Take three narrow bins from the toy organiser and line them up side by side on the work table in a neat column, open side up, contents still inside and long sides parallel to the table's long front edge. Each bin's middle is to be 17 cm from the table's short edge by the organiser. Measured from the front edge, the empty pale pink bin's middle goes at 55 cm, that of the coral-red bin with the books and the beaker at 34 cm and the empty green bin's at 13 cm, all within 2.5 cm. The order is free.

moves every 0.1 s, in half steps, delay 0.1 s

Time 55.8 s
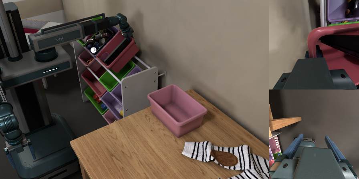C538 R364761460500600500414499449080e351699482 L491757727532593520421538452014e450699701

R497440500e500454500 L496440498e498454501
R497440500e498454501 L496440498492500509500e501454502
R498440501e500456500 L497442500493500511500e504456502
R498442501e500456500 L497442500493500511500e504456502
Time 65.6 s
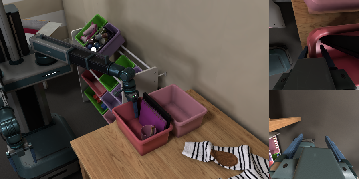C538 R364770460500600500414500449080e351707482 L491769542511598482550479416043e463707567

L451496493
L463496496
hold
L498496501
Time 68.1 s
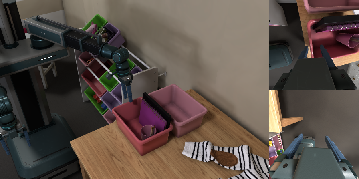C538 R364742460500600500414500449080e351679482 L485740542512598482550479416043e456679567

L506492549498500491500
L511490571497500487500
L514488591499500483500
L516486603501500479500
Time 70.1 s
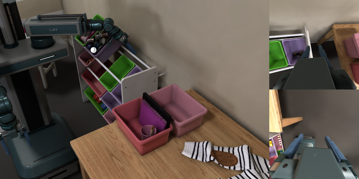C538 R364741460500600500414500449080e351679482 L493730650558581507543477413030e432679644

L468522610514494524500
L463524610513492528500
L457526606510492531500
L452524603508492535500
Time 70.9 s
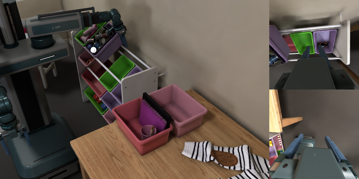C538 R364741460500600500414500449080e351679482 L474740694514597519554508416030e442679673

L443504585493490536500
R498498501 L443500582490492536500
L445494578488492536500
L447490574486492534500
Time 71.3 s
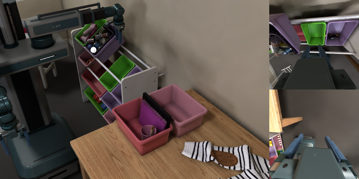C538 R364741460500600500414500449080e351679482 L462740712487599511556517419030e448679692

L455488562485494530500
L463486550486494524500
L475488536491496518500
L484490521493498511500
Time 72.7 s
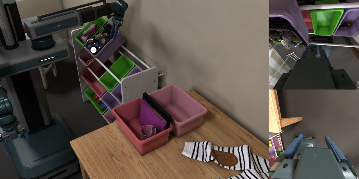C538 R364745460500600500414500449080e351682482 L454742724468595499556518419030e453682710

R497542500e500542500 L498540501e500542500
R497548500e498544501 L497546500e497544500
R497554500e500546500 L497552500e494546499
R500556500e500544500 L497554500e494544499
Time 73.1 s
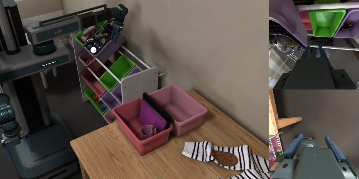C538 R364755460500600500414499449080e351692482 L454751724468595499556518419030e453692709

R498556501e500544500 L498554501e497544500
R498556501e500544500 L500554500e499544498
R497556500e500544500 L500552500e502544499
R499554498e500544500 L497552500501500504500e502544499
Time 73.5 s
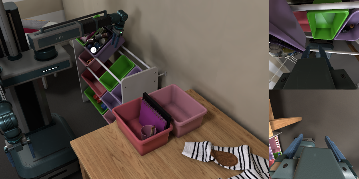C538 R364765460500600500414500449080e351702482 L454762724469595499556518419030e453702709

R499558498e500544500 L497554500e499544498
R498558501e500544500 L499554498e497544500
R498558501e498544501 L500554500e498544501
R498558501e500544500 L498554501e498544501
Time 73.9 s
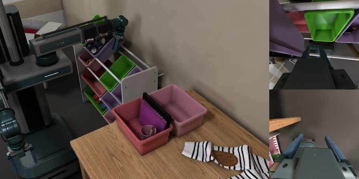C538 R364775460500600500414500449080e351712482 L454772724469595500556518419030e453712709

R499556498e500544500 L498552501e498544501
R499556498e500544500 L497552500e500544500
R497556500e500544500 L499552498e500544500
R498556501e498544501 L499552498e498544501
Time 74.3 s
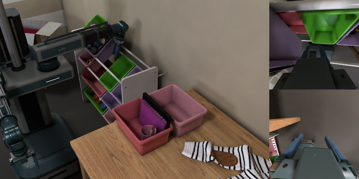C538 R364785460500600500414499449080e351722482 L454781724469595500556518419030e453722709

R498556501e500544500 L498552501e498544501
R500554500e500544500 L498552501e498544501
R499556498e500544500 L498554501e498544501
R499556498e500544500 L500552500e498544501
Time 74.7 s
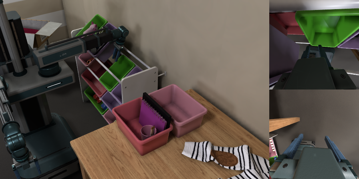C538 R364795460500600500414500449080e351732482 L454791724469595500556518419030e453732709

R498556501e500544500 L499554498e498544501
R498556501e498544501 L499554498e497544500
R498556501e500544500 L497552500e498544501
R499556498e500544500 L498552501e500544500
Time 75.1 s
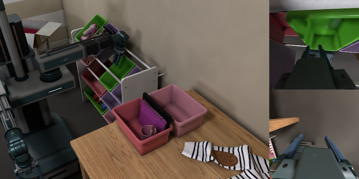C538 R364805460500600500414500449080e351742482 L453801724469595500556518419030e453742709

R499556498e500544500 L498554501e498544501
R500556500e500544500 L500554500e498544501
R498554501e498544501 L500550500e500544500
R498548501e498544501 L500546500e504544502
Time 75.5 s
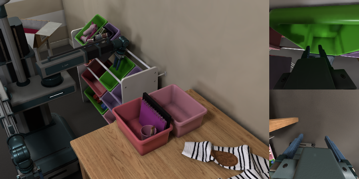C538 R364815460500600500414500449080e351752482 L454811724469595500556518419030e453752709

R497540500e500542500 L497536500e506542501
R500526500e500528500 L497524500e503528500
R500512500e500516500 L499512498e500516500
R500504500
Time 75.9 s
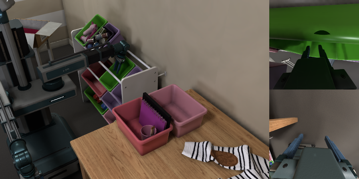C538 R364821460500600500414500449080e351758482 L453818724467594500556519419030e454758709

hold
L498498501
hold
hold
L497496505
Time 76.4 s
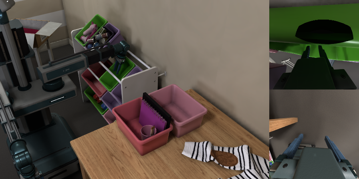C538 R364821460500600500414500449080e351758482 L453818724467594500556519419030e454758709

L492496512
L484498521
L478498530
L476496534
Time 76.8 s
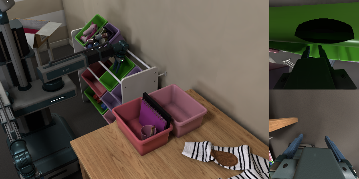C538 R364821460500600500414500449080e351758482 L451818728467595499556519419030e451758713

L478496533
L482496525
L487496516
L489498499499500498500
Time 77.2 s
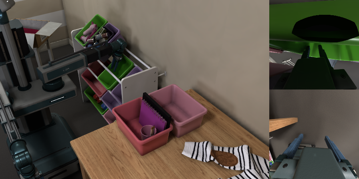C538 R364821460500600500414500449080e351758482 L447818733467594499556519419030e448758717

L489500480495500497500
R497498500 L486500457489500493500
L484500439484500490500
L485500424481500489500
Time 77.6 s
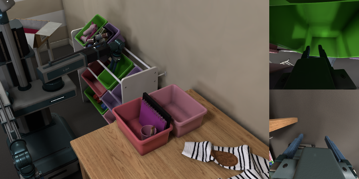C538 R364821460500600500414500449080e351758482 L444819725471596493557511418030e443758714

L492498417481500489500
L499498413483500488500
L505496414484500490500
L512494416485500491500
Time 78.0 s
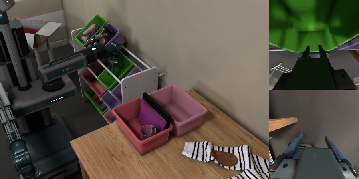C538 R364821460500600500414500449080e351758482 L444819707479596481557496418030e438758704

L518494421487500493500
L528496439499498498500
L538500461511498507500
L549500494519500511500
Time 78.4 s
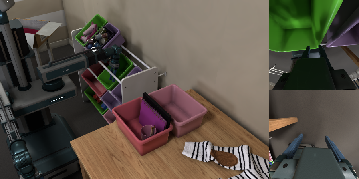C538 R364821460500600500414500449080e351758482 L450818694479596479557495418030e442758694

L557498523520500512500
L560496536515500509500
L557496536509500505500
L541496529
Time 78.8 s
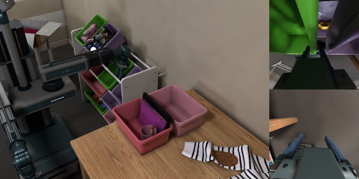C538 R364821460500600500414500449080e351758482 L462819700472596490557508418030e458758694

L525498518
L509498508
hold
hold
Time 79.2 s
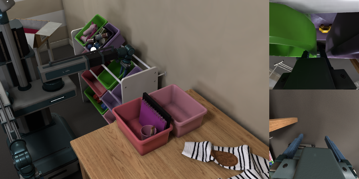C538 R364821460500600500414500449080e351758482 L466819702472596491557509418030e461758696

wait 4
L499498498
hold
hold
hold
L498496501500500500470
hold
hold
hold
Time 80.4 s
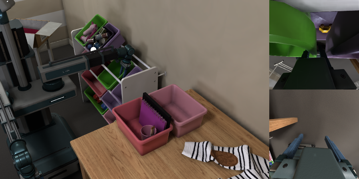C538 R364821460500600500414500449080e351758482 L466819702472596491557509418019e461758696

hold
hold
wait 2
L505498491
L509498482
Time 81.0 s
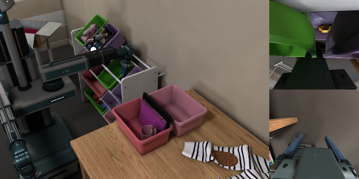C538 R364821460500600500414500449080e351758482 L466819702472596490557508418013e461758695

L502498483
L494498489
hold
R500498500
hold
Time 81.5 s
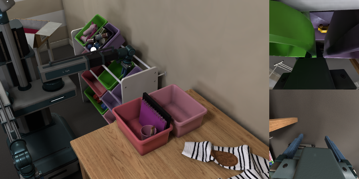C538 R364821460500600500414499449080e351758482 L467819700472596491557509418013e462758694

hold
L492496493
R498488501e498490501 L492488493e491490495
R497476500e498478501 L491474492e491478495
R497468500e500470500 L492466496e493470495
R500472500e500474500 L497472500e499474498
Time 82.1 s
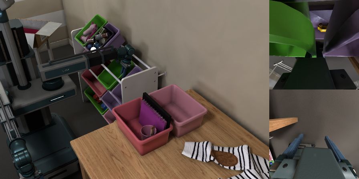C538 R364817460500600500414499449080e351755482 L466815699472596490557508418013e461755693

R500486500
L504496505
hold
hold
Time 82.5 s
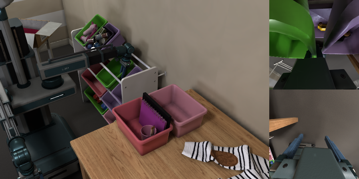C538 R364816460500600500414500449080e351753482 L465813698472596490557508418013e461753693

L489498496
L478498489
L481496489
L487496493
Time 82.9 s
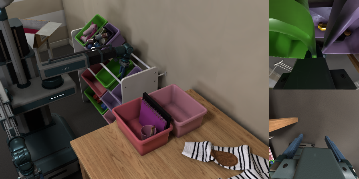C538 R364816460500600500414500449080e351753482 L464813698473596491557509418013e459753692

hold
R500498500
L488496494
R500488500e501490502 L488486494e491490495
R498474501e498476501 L488472494e492476496
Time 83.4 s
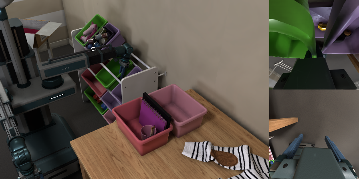C538 R364815460500600500414499449080e351752482 L464813697473596491557509418013e458752691

R498460501e498462501 L491458495e495462497
R498458501e500460500 L497456500e500460500
R500468500e500470500 L498466501e502470499
hold
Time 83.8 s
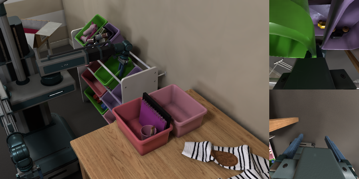C538 R364808460500600500414500449080e351745482 L462805697472595490557508418013e457745691

L501496502
R497500500
hold
hold
L489498473
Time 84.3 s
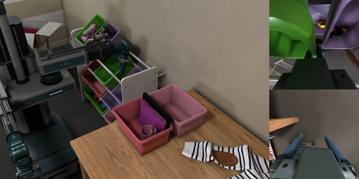C538 R364808460500600500414500449080e351745482 L462805697472595490557508418013e457745691

L479498448
L480496457
L489496480
hold
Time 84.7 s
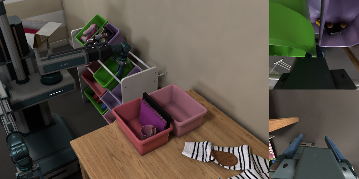C538 R364808460500600500414499449080e351745482 L460805689473596492557509418013e454745684

R500498500 L496496498
L496494498
R500488500e501490502 L496486498e501490502
R498472501e498474501 L496468498e501474502
R498454501e498460501 L498452501e504460502
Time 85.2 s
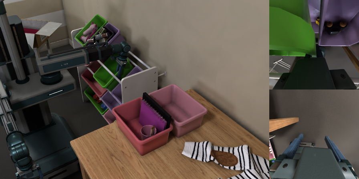C538 R364805460500600500414499449080e351743482 L459803689472596490557508418013e454743684

R498444501e500454500 L498444501e506454501
R498444501e500454500 L498442501e504454499
R498448501e500454500 L498448501e500454497
R499460498e500462500 L498460501e497462497
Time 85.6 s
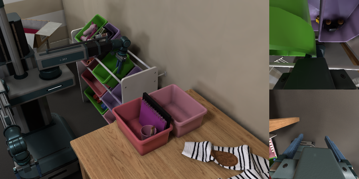C538 R364795460500600500414500449080e351732482 L459792689472595490557508418013e454732685

R499480498
hold
hold
hold
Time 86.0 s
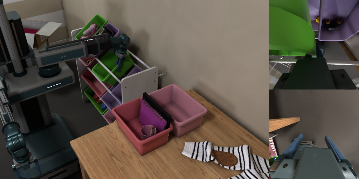C538 R364793460500600500414499449080e351730482 L459790689472596490557508418013e454730685

L499498498503500500500
L496498498503500497500
L491500495503500495500
L487502490507500489500
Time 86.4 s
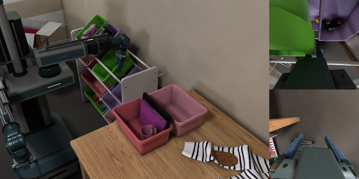C538 R364793460500600500414499449080e351730482 L459791689474596492557508418013e452730683

L484504487511500486500
L486506489513500482500
L491504492515498477500
L497502497517498476500
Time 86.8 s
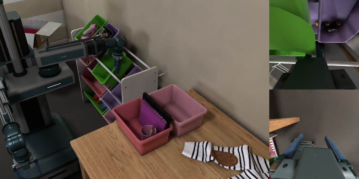C538 R364793460500600500414499449080e351730482 L456792686487599500558508419013e441730676

L503500500517498476500
L507496505517500476500
L511492507518500475500
L517490512515500475500
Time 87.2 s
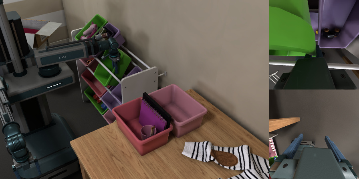C538 R364793460500600500414500449080e351730482 L458792687505599513560507420013e431730670

L521486516514500476500
L524486520514500479500
L525486518512502483500
L520488515508502488500
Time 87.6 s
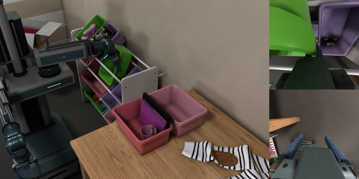C538 R364793460500600500414500449080e351730482 L463790690520596522561505421013e427730668

L512492511505502493500
L505494506
L500496503502500499500
hold
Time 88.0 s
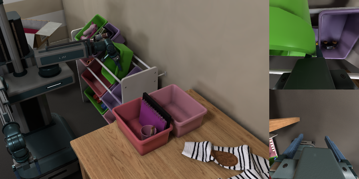C538 R364793460500600500414500449080e351730482 L465789692523594523560505420013e427730668

hold
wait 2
R498496501 L500494500
R498488501e500490500 L500488500e502490499
R498478501e500480500 L498476501e500480500
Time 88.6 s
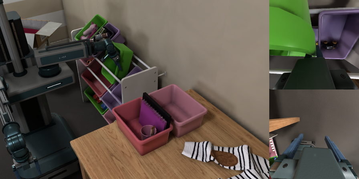C538 R364792460500600500414500449080e351729482 L465789692523594523560505420013e427729668

R500466500e500468500 L497464500e499468498
R500456500e500460500 L497454500e499460498
R498446501e500456500 L498446501e497456497
R498438501e498454501 L498438501e493454495
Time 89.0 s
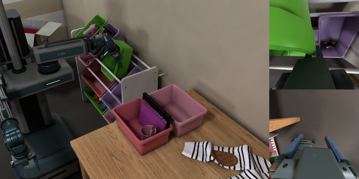C538 R364784460500600500414500449080e351721482 L465780692524594524560505420013e426721668

R497440500e500454500 L498438501e495454494
R499438498e500456500 L499440498e496456495
R500440500e500456500 L500442500e499456498
R498440501e500456500 L498442501e500456500
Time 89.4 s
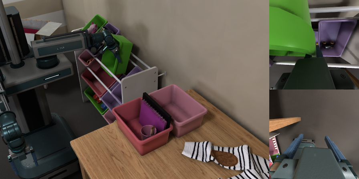C538 R364774460500600500414500449080e351711482 L465770692525594525560505420013e426711667

R498438501e498456501 L498440501e499456498
R497438500e500456500 L497440500e499456498
R499440498e500456500 L497442500e499456498
R498438501e500456500 L498440501e499456498
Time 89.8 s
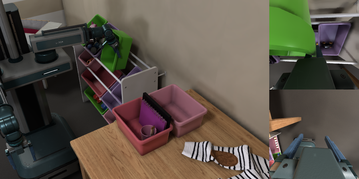C538 R364764460500600500414499449080e351701482 L465760692525594525560505420013e426701667

R498440501e500456500 L498442501e500456500
R498440501e500456500 L498442501e500456500
R499440498e500456500 L498442501e500456500
R498440501e500456500 L498442501e499456498
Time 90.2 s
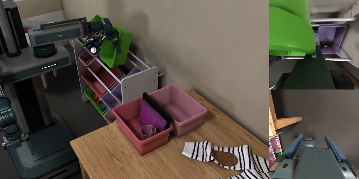C538 R364754460500600500414500449080e351691482 L465750692524594524560505420013e426691667

R498440501e500456500 L497440500e499456498
R498440501e500456500 L497442500e499456498
R499448498e500456500 L500448500e504456502
R497458500e500460500 L500460500e507460505
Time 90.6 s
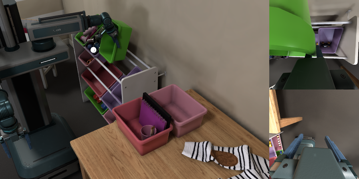C538 R364744460500600500414500449080e351681482 L465740692524594524560505420013e426681668

R498474501e500476500 L498474501e505476503
R498490501
hold
hold
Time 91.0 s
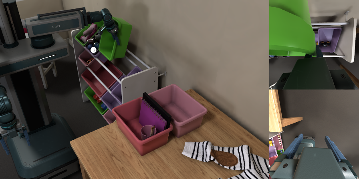C538 R364741460500600500414500449080e351678482 L465737692523594523560505420013e427678668

hold
L495498491500498503500
L491502479498498507500
L483506460494494512500
L476508442491492518500
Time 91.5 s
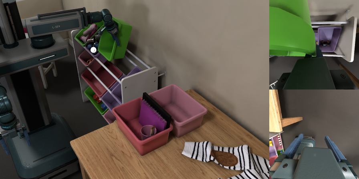C538 R364741460500600500414500449080e351678482 L464738689520595522561506421013e428678665

L469508427486488521500
L463506416485484523500
L462504412484484521500
L464500411485484520500
